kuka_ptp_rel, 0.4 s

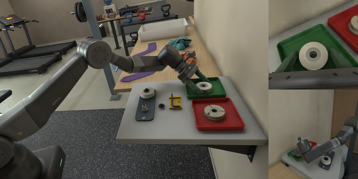R joints -26 77 33 -53 65 -84, 861 174 21, 50 -56 -66, -74 -67 0, 88. Torso joints 431. Camera 495 -420 467, 7 85 -52, 96 -19 -19

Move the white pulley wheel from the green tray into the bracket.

PTP_REL {A1 0.03, A2 0.15, A3 -0.26, A4 0.06, A5 0.14, A6 -0.19}
GRIP(47.6)
